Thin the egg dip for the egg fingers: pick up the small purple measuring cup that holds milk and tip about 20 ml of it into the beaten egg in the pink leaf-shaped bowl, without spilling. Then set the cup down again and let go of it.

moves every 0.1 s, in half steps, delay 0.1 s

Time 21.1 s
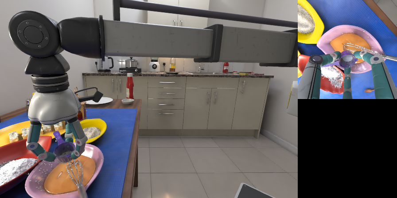C514 R448549330499600508518508402038t500473646i523513647m476514647e472488331

R499498504466500494500
R499494506468500494500
R501492504477500496500
R500494502485500497500
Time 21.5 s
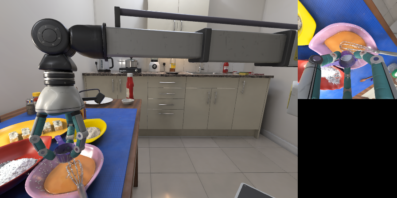C514 R448548330504599485518484403038t500473646i523513647m476514647e470488345

hold
hold
R500500500498500500500
hold
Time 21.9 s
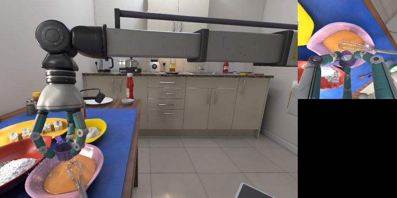C514 R448548330505598480518480404038t500473646i523513647m476514647e469488348

hold
hold
R502500522
R505500546
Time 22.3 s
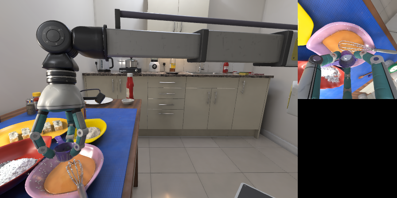C514 R448548330505598479518479404038t500473646i523513647m476514647e470488348

R508500574m505497498
R510500592
R512500602
R512500602
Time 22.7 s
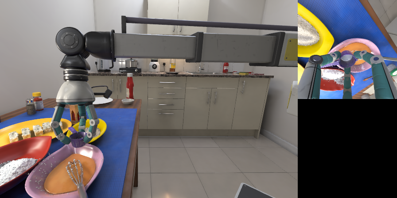C514 R450548347504598479518479404038t500473646i523513647m477514646e471488361

R512500602502500500500
R510500602
R510500602
R512500602
